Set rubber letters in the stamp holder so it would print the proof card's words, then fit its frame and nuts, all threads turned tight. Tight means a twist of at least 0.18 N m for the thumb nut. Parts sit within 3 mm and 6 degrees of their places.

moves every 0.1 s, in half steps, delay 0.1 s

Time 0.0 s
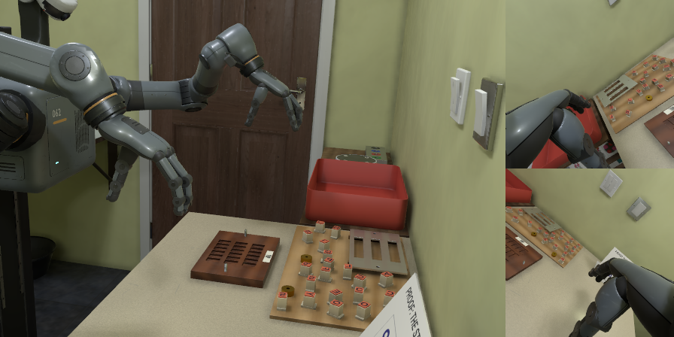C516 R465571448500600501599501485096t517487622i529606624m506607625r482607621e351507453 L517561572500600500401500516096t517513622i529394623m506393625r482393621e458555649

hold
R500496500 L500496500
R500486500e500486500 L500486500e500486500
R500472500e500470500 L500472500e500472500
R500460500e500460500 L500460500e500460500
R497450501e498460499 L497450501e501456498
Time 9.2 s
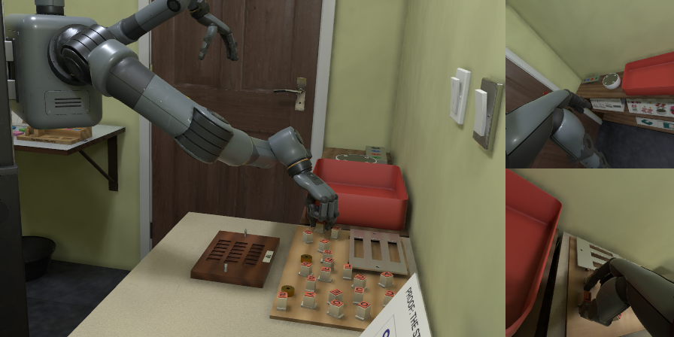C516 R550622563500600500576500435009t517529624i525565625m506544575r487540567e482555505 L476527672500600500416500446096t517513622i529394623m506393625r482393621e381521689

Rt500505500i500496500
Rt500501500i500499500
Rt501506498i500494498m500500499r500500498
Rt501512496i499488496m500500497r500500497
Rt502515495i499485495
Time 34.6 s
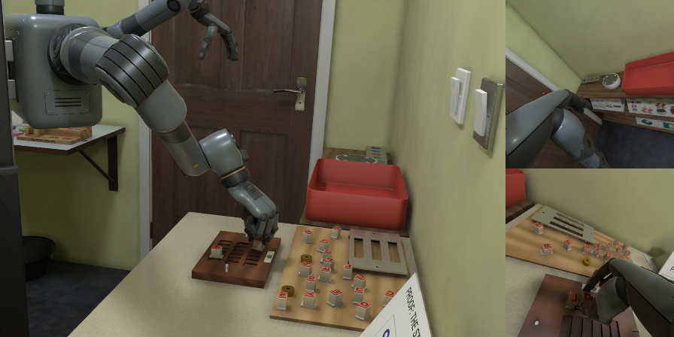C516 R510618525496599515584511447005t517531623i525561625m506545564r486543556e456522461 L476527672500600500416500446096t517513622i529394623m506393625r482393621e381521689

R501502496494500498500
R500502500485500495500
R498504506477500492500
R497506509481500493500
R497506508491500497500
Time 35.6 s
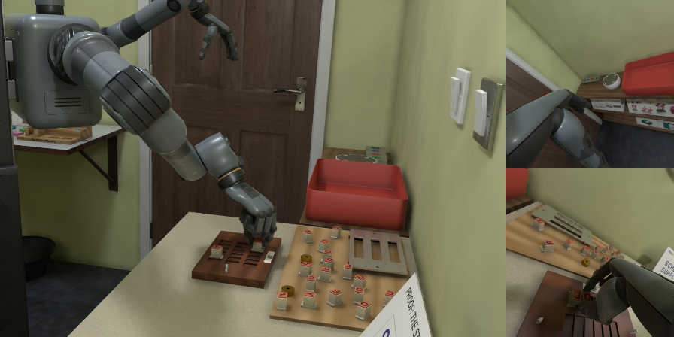C516 R510619525502600500585499447005t517531623i525561625m506545564r486543556e457534463 L476527672500600500416500446096t517513622i529394623m506393625r482393621e381521689

Rt501504499i500496499
Rt500499500i500501500
Rt500499500i500501500
Rt500498500i500502500
Rt500498500i500502500
Ri500502500
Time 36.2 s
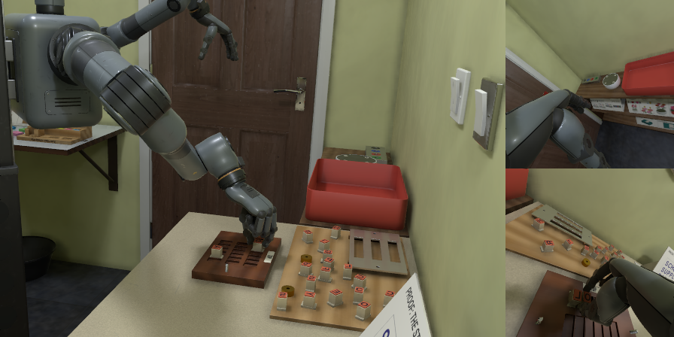C516 R510619525502600500585499447009t517529623i525564625m506545564r486543556e457533463 L476527672500600500416500446096t517513622i529394623m506393625r482393621e381521689

Ri500502500m500500502r500499502
Rt500499500m500499505r500499505
Rm500498507r500499505
Rm500499507r500499505
Rm500500506r500499505
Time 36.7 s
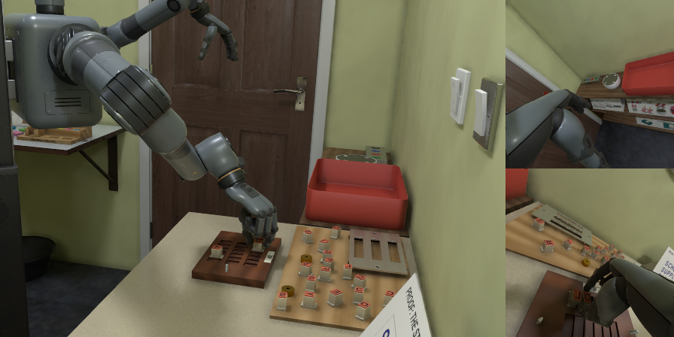C516 R510619525501600500585499447011t517527623i525566625m506543571r487541561e457533463 L476527672500600500416500446096t517513622i529394623m506393625r482393621e381521689

R500498500r500499505
R498490499
R498482499m500500501
R500474500
R503470499
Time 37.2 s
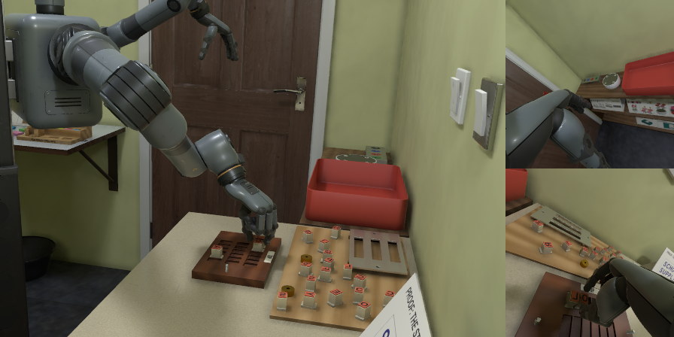C516 R510616525502600500585499447011t517527623i525566625m506544574r487540566e457530462 L476527672500600500416500446096t517513622i529394623m506393625r482393621e381521689

R516474484500504500500
R533476467500510500500t500497501i500502500e508452501
R555482445499516502500i500503500e509448503
R572486428501520503500t500497500
R578494424502522501500
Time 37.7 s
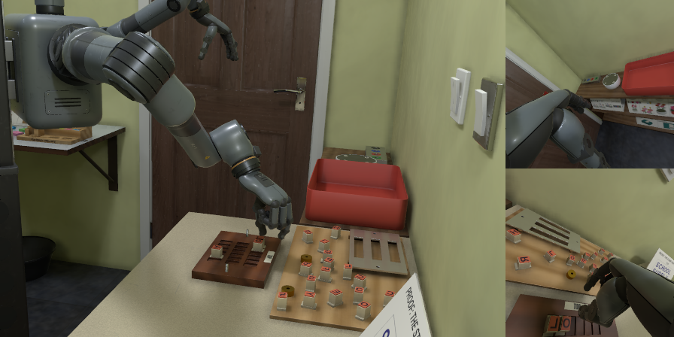C516 R522610514500600500578500438015t517525624i525569625m506544575r487540566e458518463 L476526672500600500416500446096t517513622i529394623m506393625r482393621e381521689

R572502428500520500500
R555508445500514500500
R536512464500510500500
R517508483
hold
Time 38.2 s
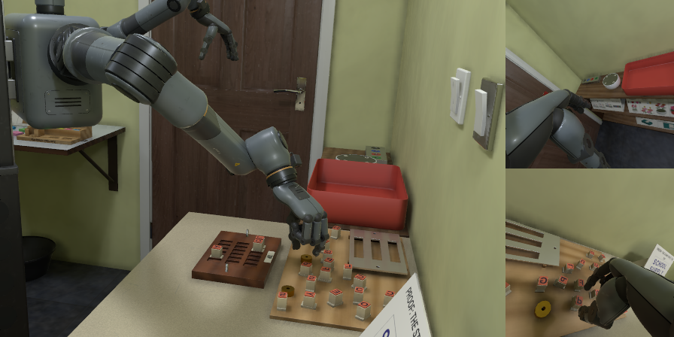C516 R535612501500600501570501428016t516524623i526569625m506544575r487540566e459522463 L476527672500600500416500446096t517513622i529394623m506393625r482393621e381521689

R499500502498500499500
hold
R500500500
R498502499
R500512500
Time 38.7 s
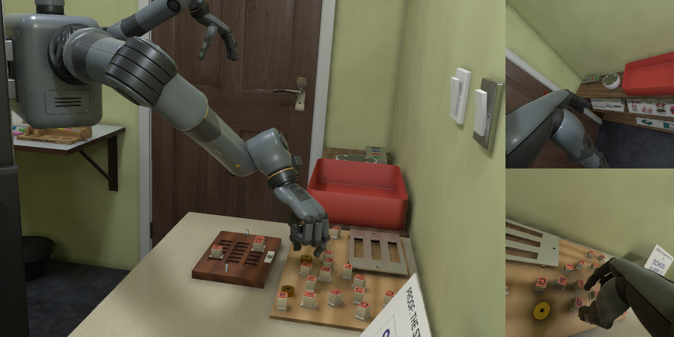C516 R535612501500600500570500428016t516524623i526569625m506544575r487540566e459522463 L476527672500600500416500446096t517513622i529394623m506393625r482393621e381521689

R501526498
R501532498500498500500
R501532498
R500524500
R498514499t500503500i499496500
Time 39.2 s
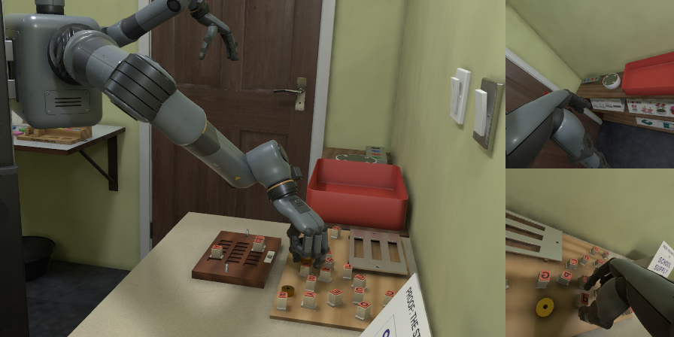C516 R535620501500600500570500429016t516524623i526569625m506544575r487540566e458530463 L476527672500600500416500446096t517513622i529394623m506393625r482393621e381521689

R498506499t500505500i499494500
R500502500t500505500i499494500
Rt500504500i499494499
Rt500504500i499494499
Rt500499500i500498500
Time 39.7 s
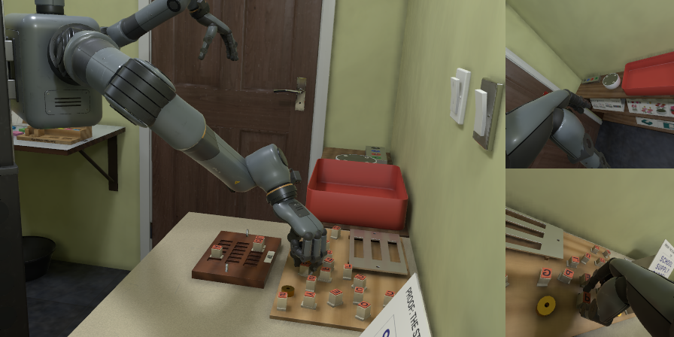C516 R535621501500600500570500429008t516529624i525562625m506544575r487540566e458531463 L476527672500600500416500446096t517513622i529394623m506393625r482393621e381521689

Rt501505498i500494498m500500499r500500499
Rt502512497i499488496m500500497r500500497
Rt502516495i499485494
Rt502515496m500500497r500500497
Rt503515496m500500497r500500497
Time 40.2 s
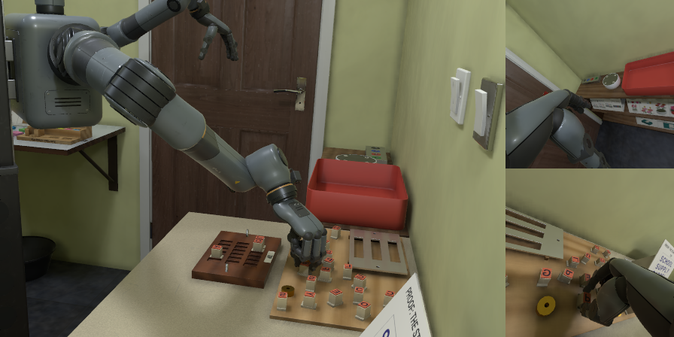C516 R535621501500600500570500429005t515530623i525560625m506544571r487541563e458530463 L476527672500600500416500446096t517513622i529394623m506393625r482393621e381521689

Rm500500497
Ri499486495m500500497r500500497
hold
R500498500m500500497r500501497
R500492500
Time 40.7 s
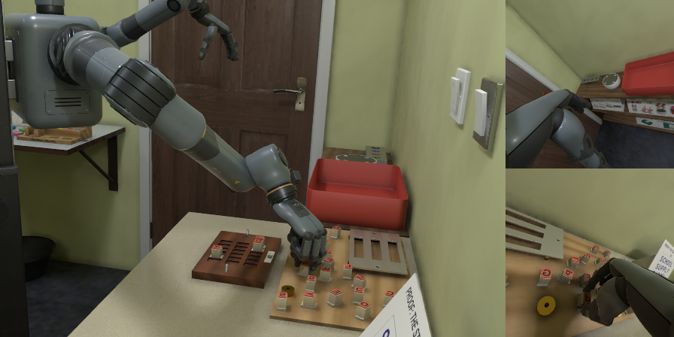C516 R535621501500600500570500429005t515530623i525560625m506544567r487541559e458530463 L476527672500600500416500446096t517513622i529394623m506393625r482393621e381521689

R498482499
R498466499i499485494m500501498r500501498
R499458502e506450500
R502468513504488506500e506452502
R501480526508472513500
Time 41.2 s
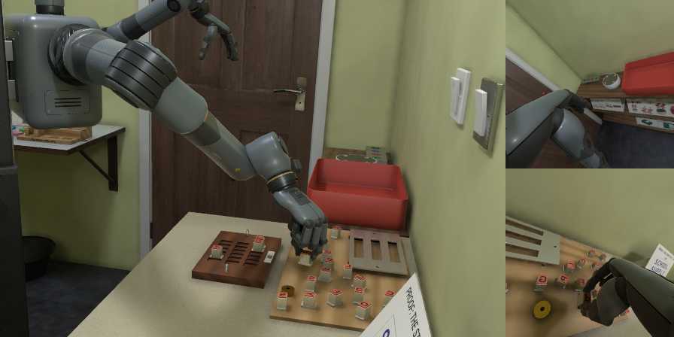C516 R535613502499600501573502431006t515530623i525560625m506545564r486542556e459521463 L476527672500600500416500446096t517513622i529394623m506393625r482393621e381521689

R500486540512454521500
R501488551518440526500
R496490552524436523500
R491492548525434519500
R488492545527432514500
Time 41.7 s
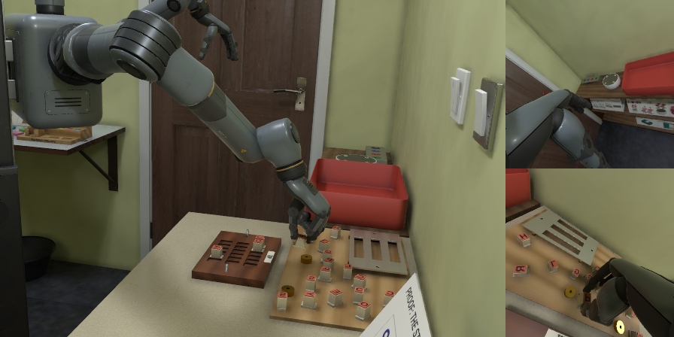C516 R533610515475596511594527481006t515530623i525560625m506545564r486542556e461510465 L476527672500600500416500446096t517513622i529394623m506393625r482393621e381521689

R487494538528434510500
R482494532530436506500
R480496527531436502500
R476498521530436498500
R472498520529436496500
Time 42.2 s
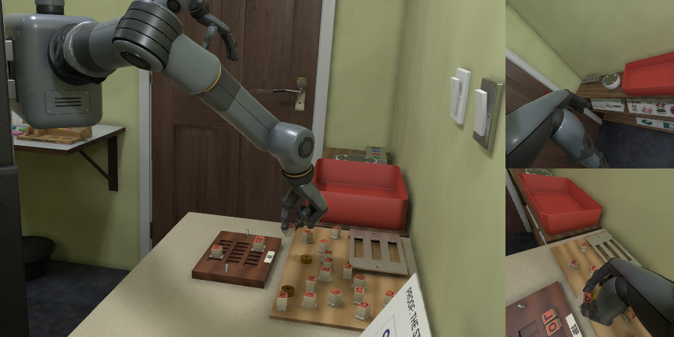C516 R528608524462591517585526546006t515530623i525560625m506545564r486542556e460510465 L476527672500600500416500446096t517513622i529394623m506393625r482393621e381521689

R466498513529432491500
R461498507529430489500
R457500502529428485500
R456500499528428482500
R451502495526426482500
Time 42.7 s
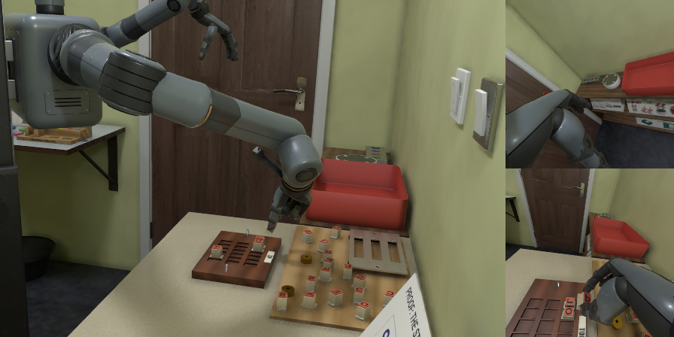C516 R517608526463591517540499592006t515530623i525560625m506545564r486542556e454530461 L476526672500600500416500446096t517513622i529394623m506393625r482393621e381521689

R446502489523424478500
R442502484518422474500t505515496m500500499r500501500
R440502479514420473500e492506497
R435504473510418472500e490492492
R433506468506416470500e487482489
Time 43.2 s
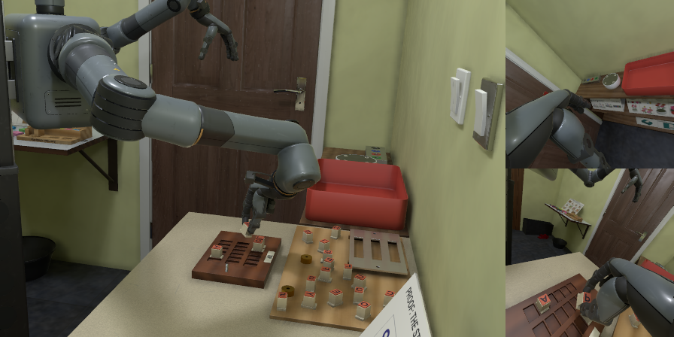C516 R503608521478597511465482592006t517530623i525560625m506545563r486543556e451536460 L476527672500600500416500446096t517513622i529394623m506393625r482393621e381521689

R431508463500416470500
R431510461496422471500
R444510467493438476500
R459510477493456483500
R479506488494476492500
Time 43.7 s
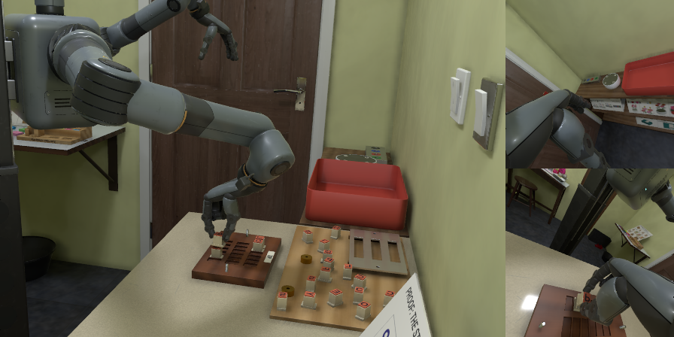C516 R488611512499600501415498553006t517530623i525560625m506545563r486543556e445529456 L476526672500600500416500446096t517513622i529394623m506393625r482393621e381521689

R493502495
hold
R500502500500500500500
R500500500
R500500500
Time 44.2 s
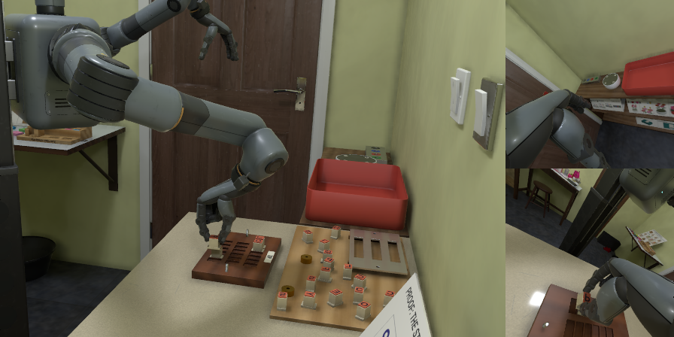C516 R487611511500600500413500550006t517530623i525560625m506545563r486543556e445529456 L476527672500600500416500446096t517513622i529394623m506393625r482393621e381521689

R499510502489502496500
R501524504477504492500e523482508
R501526504481504493500
R499524502
R500518500
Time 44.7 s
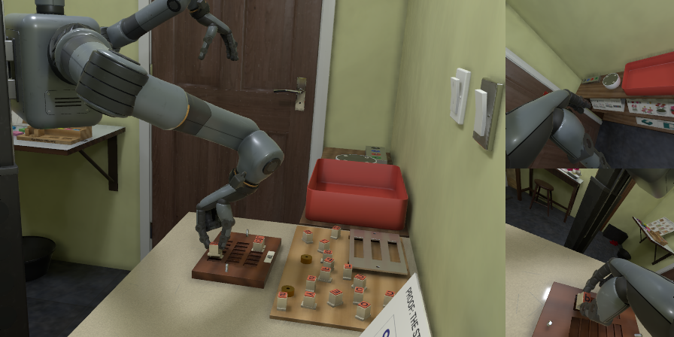C516 R487616512503599488414509551006t517530623i525560625m506545563r486543556e449527458 L476527672500600500416500446096t517513622i529394623m506393625r482393621e381521689

R500512500
R497506501503500499500
R497502503504500499500
R497502501511500504500
R502504494520500509500
